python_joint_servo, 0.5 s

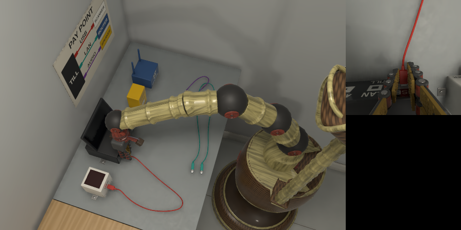R joints -26 32 10 72 4 66 17, 647 320 56, -4 5 -100, -13 99 5, 16. Torso joints 72. Camera 233 709 1408, 21 -42 -88, -90 -43 -1
arm.servo_j([-0.454, 0.556, 0.181, 1.260, 0.065, 1.156, 0.299])
arm.gripper.move(0.016)
torso.move(0.072)

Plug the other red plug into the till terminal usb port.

arm.servo_j([-0.468, 0.532, 0.189, 1.284, 0.027, 1.120, 0.333])
arm.gripper.move(0.015)
